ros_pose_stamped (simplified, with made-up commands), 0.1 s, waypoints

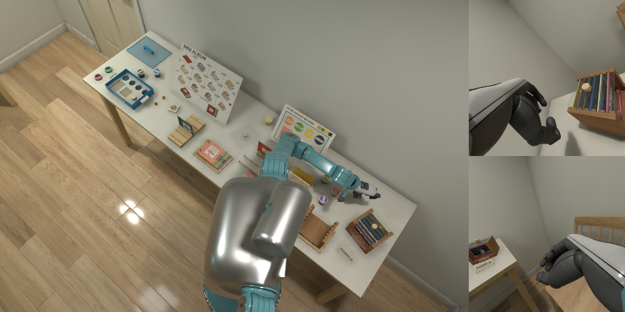R 381 -329 947, 0 81 -58, 100 0 0, 12, tips 15 33 125, 21 60 126, 5 60 125. L 475 322 1003, 25 5 -97, -97 -2 -25, 16, tips 17 -25 107, 17 -68 108, 7 -43 74. Base. Camera -9 -362 2438, -8 48 -87, 98 17 1
right_pose: {position: {x: 0.3807, y: -0.3290, z: 0.9475}, orientation: {x: -0.629, y: -0.628, z: -0.324, w: 0.325}}
right_gripper: {position: 0.0120}
right_thumb: {thumb_x: 0.0146, thumb_y: 0.0332, thumb_z: 0.1247}
right_index: {index_x: 0.0212, index_y: 0.0602, index_z: 0.1256}
right_middle: {middle_x: 0.0046, middle_y: 0.0603, middle_z: 0.1253}
left_pose: {position: {x: 0.4747, y: 0.3224, z: 1.0027}, orientation: {x: -0.710, y: 0.693, z: -0.070, w: 0.106}}
left_gripper: {position: 0.0159}
left_thumb: {thumb_x: 0.0170, thumb_y: -0.0249, thumb_z: 0.1067}
left_index: {index_x: 0.0170, index_y: -0.0683, index_z: 0.1081}
left_middle: {middle_x: 0.0065, middle_y: -0.0433, middle_z: 0.0745}
base: {forward: 0.0000, left: 0.0000, turn_left: 0.000}

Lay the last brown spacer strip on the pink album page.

right_pose: {position: {x: 0.3803, y: -0.3290, z: 0.9473}, orientation: {x: -0.632, y: -0.625, z: -0.319, w: 0.329}}
right_gripper: {position: 0.0129}
right_thumb: {thumb_x: 0.0138, thumb_y: 0.0330, thumb_z: 0.1246}
right_index: {index_x: 0.0221, index_y: 0.0602, index_z: 0.1256}
right_middle: {middle_x: 0.0046, middle_y: 0.0601, middle_z: 0.1252}
left_pose: {position: {x: 0.4608, y: 0.3655, z: 0.9845}, orientation: {x: -0.788, y: 0.608, z: -0.063, w: 0.080}}
left_gripper: {position: 0.0161}
left_thumb: {thumb_x: 0.0170, thumb_y: -0.0248, thumb_z: 0.1077}
left_index: {index_x: 0.0168, index_y: -0.0683, index_z: 0.1081}
left_middle: {middle_x: 0.0065, middle_y: -0.0434, middle_z: 0.0738}
base: {forward: -0.0002, left: 0.0002, turn_left: 0.000}
